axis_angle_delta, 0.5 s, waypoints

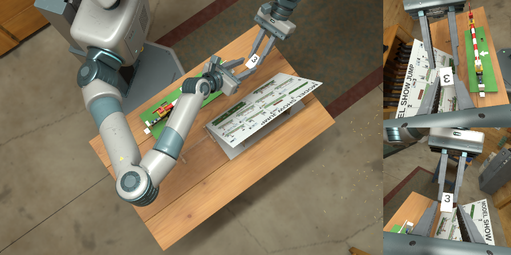R 543 -33 1165, 52 67 -54, 85 -45 27, 46. L 567 8 1156, -10 -65 -75, -85 44 -27, 29. Base. Camera 474 -460 2292, -4 14 -99, 95 32 1

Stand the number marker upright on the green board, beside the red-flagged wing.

right position: -3.5 -11.7 2.0; rotation: -0.11 0.70 -0.70 13.5
left position: -0.1 -0.1 0.1; rotation: 0.30 0.48 -0.82 0.5; gripper: 0.0
base: 0.0 0.0 0.1
